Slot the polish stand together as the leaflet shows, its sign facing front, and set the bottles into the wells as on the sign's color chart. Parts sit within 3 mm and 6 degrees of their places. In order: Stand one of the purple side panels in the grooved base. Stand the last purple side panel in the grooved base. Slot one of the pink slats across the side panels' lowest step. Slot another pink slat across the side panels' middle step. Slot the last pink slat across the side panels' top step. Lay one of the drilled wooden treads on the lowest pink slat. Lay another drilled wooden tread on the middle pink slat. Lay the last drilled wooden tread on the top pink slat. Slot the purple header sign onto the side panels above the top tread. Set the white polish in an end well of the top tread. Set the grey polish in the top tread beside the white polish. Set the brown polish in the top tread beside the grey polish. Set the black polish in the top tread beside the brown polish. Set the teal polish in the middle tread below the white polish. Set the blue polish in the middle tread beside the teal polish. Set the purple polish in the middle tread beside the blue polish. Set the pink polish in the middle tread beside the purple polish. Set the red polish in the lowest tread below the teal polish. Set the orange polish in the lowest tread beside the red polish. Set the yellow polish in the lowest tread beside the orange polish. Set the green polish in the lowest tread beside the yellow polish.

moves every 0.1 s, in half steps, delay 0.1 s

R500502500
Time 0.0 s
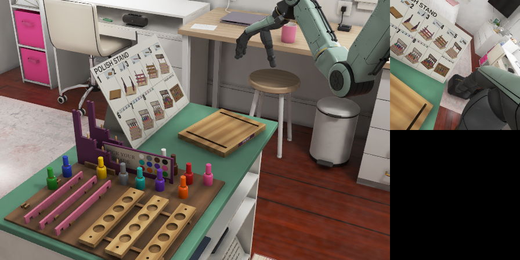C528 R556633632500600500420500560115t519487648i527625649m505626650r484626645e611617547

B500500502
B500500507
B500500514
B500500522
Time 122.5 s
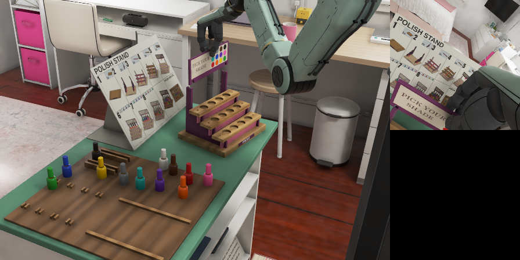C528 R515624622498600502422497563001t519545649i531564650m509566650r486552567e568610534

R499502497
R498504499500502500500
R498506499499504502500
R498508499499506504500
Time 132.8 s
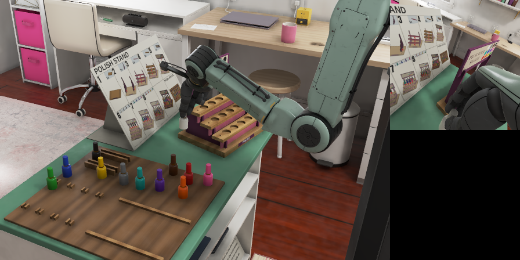C528 R498653577475596509529498596005t519543648i531567651m508567650r486552568e574625491

R547460578502512494500
R541472576502512494500
R535484571502510494500
R528496560504508495500
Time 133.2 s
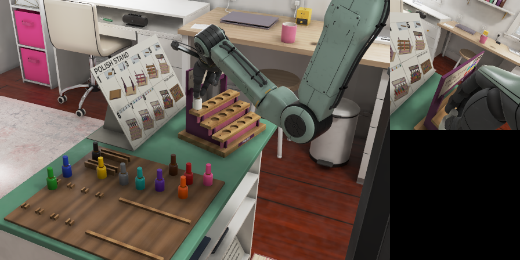C528 R507646592479597511536497593005t519543648i531567651m508567650r487552567e570624497

R520506545503506497500
R514514532501506498500
R508518520
R505516510
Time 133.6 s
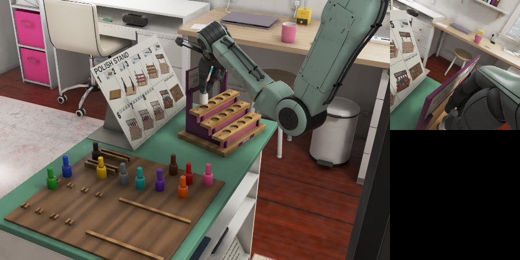C528 R512647601481597513540496591005t519543648i531567651m508567650r487552567e568622503

R501508503503500499500
hold
hold
hold
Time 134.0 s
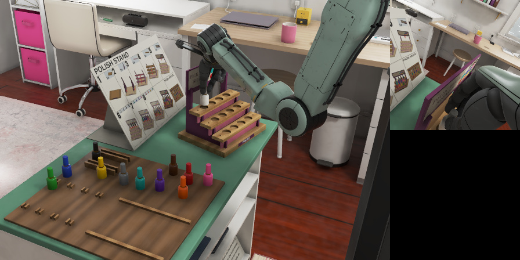C528 R512649602482597514540495591005t519543648i531567651m508567650r487552567e568622503

hold
R498502499
hold
R498502499
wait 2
R503504499501500503500i498491496
R503508499502500505500
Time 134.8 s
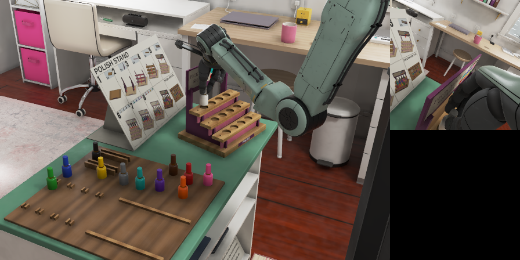C528 R511649602482597514540495591005t519543648i531567651m508567650r487552567e568622503

R503510499
R502510501503500503500
R500512500
R500514500
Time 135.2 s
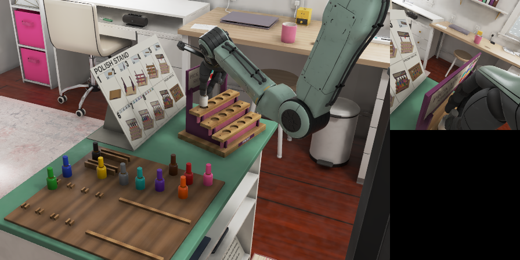C528 R512650602479596516540494591005t519543648i531567650m508567650r487552567e570623501

R502512501
R502512501
R500512500
R500510500
